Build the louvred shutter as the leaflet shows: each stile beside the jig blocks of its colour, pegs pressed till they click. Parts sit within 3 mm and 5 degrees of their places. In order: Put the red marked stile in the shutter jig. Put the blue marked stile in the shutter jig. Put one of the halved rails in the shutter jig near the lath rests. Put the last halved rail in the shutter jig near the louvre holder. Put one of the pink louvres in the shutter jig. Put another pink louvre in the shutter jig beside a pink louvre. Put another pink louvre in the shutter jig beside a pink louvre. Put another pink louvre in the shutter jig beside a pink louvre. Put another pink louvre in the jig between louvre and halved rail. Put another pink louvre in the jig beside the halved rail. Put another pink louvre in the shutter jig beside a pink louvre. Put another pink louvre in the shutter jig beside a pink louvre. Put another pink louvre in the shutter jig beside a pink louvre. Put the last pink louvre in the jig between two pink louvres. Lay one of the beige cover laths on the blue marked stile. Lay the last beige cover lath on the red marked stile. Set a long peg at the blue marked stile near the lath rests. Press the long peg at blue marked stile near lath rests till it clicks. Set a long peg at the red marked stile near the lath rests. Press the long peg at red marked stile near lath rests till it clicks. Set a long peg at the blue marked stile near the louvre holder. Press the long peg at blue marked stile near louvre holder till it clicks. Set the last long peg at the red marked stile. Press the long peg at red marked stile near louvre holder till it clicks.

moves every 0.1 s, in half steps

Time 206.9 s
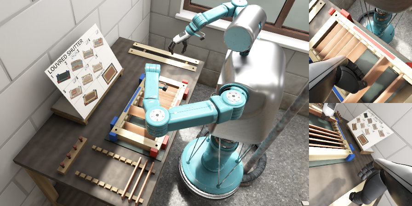C549 R550729547500600500401500486049t515514624i521579626m504579625e636676590 L506740439470572438466431436001t515462624i520445625m505446625e513688385

L493514486
L492518483
L492522479
L491526476
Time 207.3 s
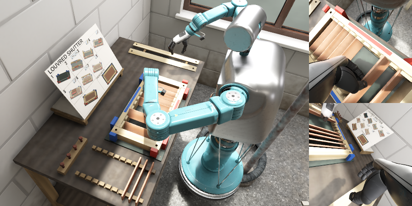C549 R550729547500600500401500486049t515514624i521579626m504579625e636676590 L505743436469572438465431437001t515462624i520445625m505446625e514689382

L490528473
L489528473
L489524477t499486495i500509497m500508496
L491518482
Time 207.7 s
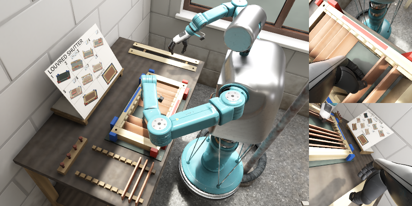C549 R550729547500600500401500486049t515514624i521579626m504579625e636676590 L503749430469572438464431437001t515462624i520445625m505446625e516691377

L495510491
hold
hold
hold
L502498501t499493498i500504498m500504498
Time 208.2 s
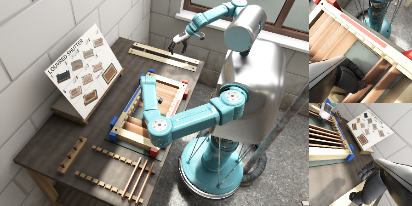C549 R550729547500600500401500486049t515514624i521579626m504579625e636676590 L502750429469572438464431437001t515462624i521445625m505446625e517692376

L501496503t500499500i500501500m500501500
L501496503t500501500i500499500m500499500
L502494505t500501500i500498500m500498500
L506486512t500502500i500498500m500498500
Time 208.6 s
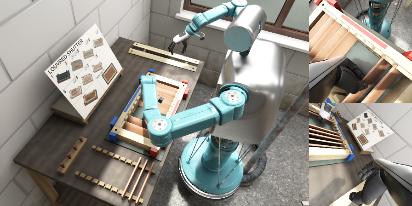C549 R550729547500600500401500486049t515514624i521579626m504579625e636676590 L502749430469572438464431437006t515465624i521443625m505444625e516692377

L509470518t500499500i500501500m500501500
L508444511503496499500t500504500i500496500m500496500
L503426493506486496500t500503500m500494500
L490444455516466494500
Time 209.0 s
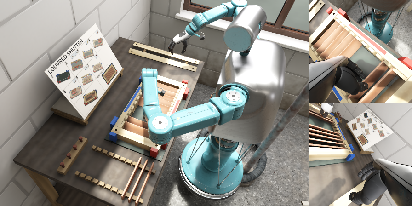C549 R550729547500600500401500486049t515514624i521579626m504579625e636676590 L504739431472574438466433434011t515467625i521441625m505441625e516688377

L480478422523448493500i500498500e544482402
L475498399527438495500
L474502397529438496500
L475502398529438500500
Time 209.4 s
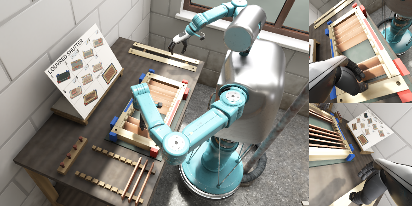C549 R550729547500600500401500486049t515514624i521579626m504579625e636676590 L500737411502587450500450413014t515468624i521439625m505438626e528685355

L478502397527436504500
L479502395528436507500
L479504395527438508500
L479504395524438514500
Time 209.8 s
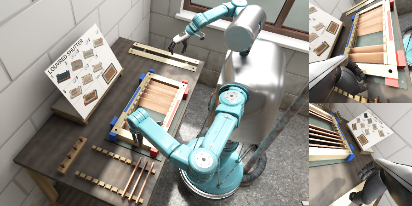C549 R550729547500600500401500486049t515514624i521579626m504579625e636676590 L496738390515595472542468415014t515468624i521439625m505438626e548682338

L481504396523438517500
L483504397522438519500
L484504397519438520500
L484504402517440521500e580480480
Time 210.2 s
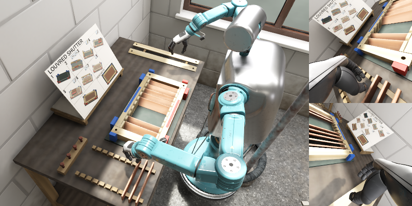C549 R550729547500600500401500486049t515514624i521579626m504579625e636676590 L492739372511599491575486435014t515468624i521439625m505438626e567675330

L486504412512446521500e566488487
L489502435509460518500
L495502460506474512500
L498502481502486505500
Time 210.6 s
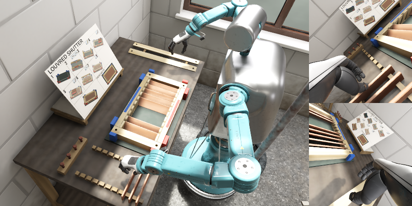C549 R550729547500600500401500486049t515514624i521579626m504579625e636676590 L490740358500600500592500461014t515468624i521439625m505438626e578673328

hold
hold
hold
L500512500
L501526498501502498500
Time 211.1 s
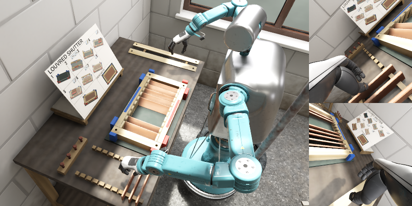C549 R550729547500600500401500486049t515514624i521579626m504579625e636676590 L490740358500600500593500462014t515468624i521439625m505438626e578673328

L501536498
L500538500t500496500i500503500m499503500
L500534500t500494500i500505500m499506500
L500524500
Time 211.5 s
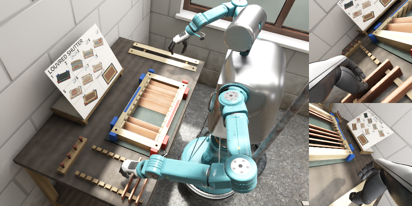C549 R550729547500600500401500486049t515514624i521579626m504579625e636676590 L490748358501600501592500462009t515465625i521441625m504440626e576674328

L500512500t500495500i500505500m500506500
Lt500499500i500505500m500506500
Lt500498499i500501499m500502499
Lt501492497i500504498m501502498
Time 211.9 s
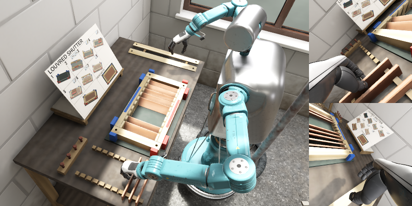C549 R550729547500600500401500486049t515514624i521579626m504579625e636676590 L490749358500600501592500461004t515464625i521445626m504445626e575674328

Lt502484494i500506497m501503497
L500492500t502482493i499509496m501505497
L500474500t501484494
L501448503500502500500t501485495
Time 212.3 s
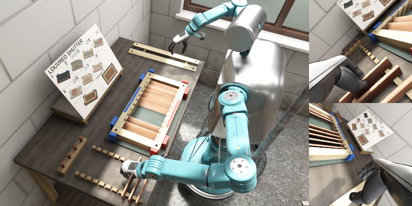C549 R550729547500600500401500486049t515514624i521579626m504579625e636676590 L490747357500600501592500462002t515461624i521445625m505444625e576674328

L502424510499506497500
L507422537495518491500
L513438575492534485500e470512503
L520466607486550478500
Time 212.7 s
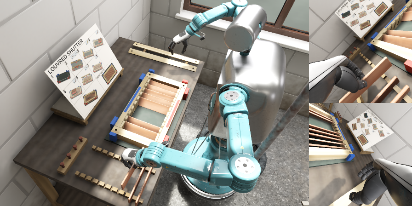C549 R550729547500600500401500486049t515514624i521579626m504579625e636676590 L491734362504600498588495454002t515461624i520444625m505444625e575673328

L523490624482558476500
L526506632480562477500
L528510633476562480500
L528510633474562481500
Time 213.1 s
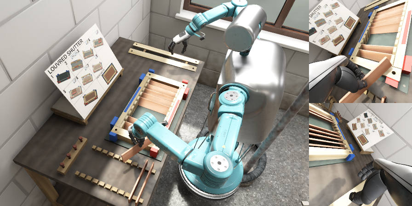C549 R550729547500600500401500486049t515514624i521579626m504579625e635676590 L497732390516596477556472422002t515461624i520444625m505444625e555679334

L530510634472560485500
L530510634472560489500e375532600
L532510633470562493500e382524619
L534510633471562495500e393520637
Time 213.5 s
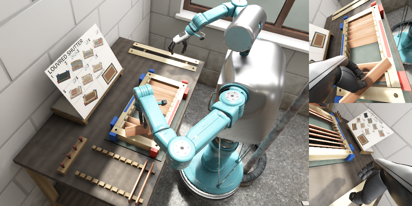C549 R550729547500600500401500486049t515514624i521579626m504579625e635676590 L502734414511589455521454414002t515461624i520444625m505444625e529686354

L537512632470562499500e408516653
L535512627471560502500
L534512620473558505500
L525516592480546506500
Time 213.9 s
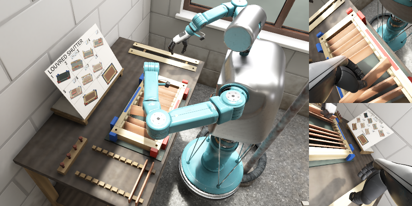C549 R550729547500600500401500486049t515514624i521579626m504579625e635676590 L509736442483575436481434427002t515461624i520444625m505444625e513688386

L513524544487528505500
L500522509495514502500
L497512496
hold
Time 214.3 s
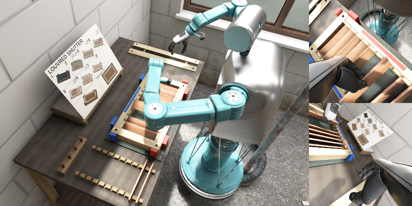C549 R550729547500600500401500486049t515514624i521579626m504579625e635676590 L510740448473570434473429435002t515461624i520444625m505444625e512690394

hold
hold
L496506494502502496500
L494510490503502495500
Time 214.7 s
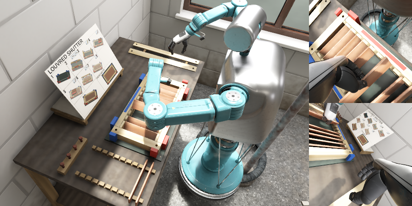C549 R550729547500600500401500486049t515514624i521579626m504579625e636676590 L510740448473571435472429435002t515461624i520444625m505444625e512690394

L492514485502502496500
L492516483
L492522481
L491526478
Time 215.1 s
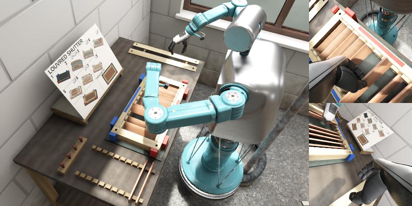C549 R550729547500600500401500486049t515514624i521579626m504579625e636676590 L508743444474572436470431435002t515461624i520444625m505444625e513692390

L488528474
L489528473
L491524476
L494518484
